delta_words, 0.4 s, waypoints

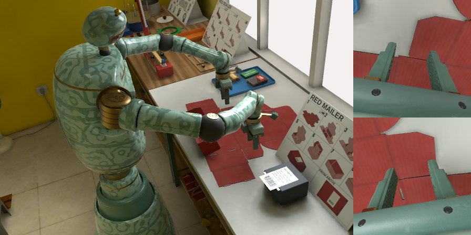R 190 1009 1180, 1 100 6, 24 6 -97, 46. L 113 1013 1528, 2 100 -8, 22 -8 -97, 46. Base. Camera 1845, -7 58 81, 99 13 0

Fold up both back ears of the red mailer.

R right 6 down 31 near 20 cw 2 L right 13 down 28 near 16 cw 1 B500500500
